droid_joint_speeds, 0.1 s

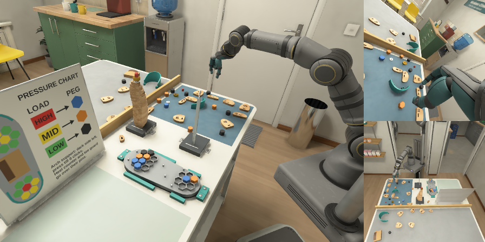R joints -43 36 -23 59 -2 52 26, 588 264 204, 0 0 -100, 100 6 0, 21, tips 12 16 104, 13 62 105, 6 36 62. Torso joints 514. Base. Camera -219 756 596, 75 -33 -58, -36 -93 7

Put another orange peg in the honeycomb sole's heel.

[0.21, 0.17, 0.11, 0.46, 0.08, -0.66, -0.17, 0.74, 0.000, 0.000, 0.000, 0.000, 0.000, 0.000, 0.000, 0.000, 0.000, 0.000, 0.000, 0.000, 0.00]
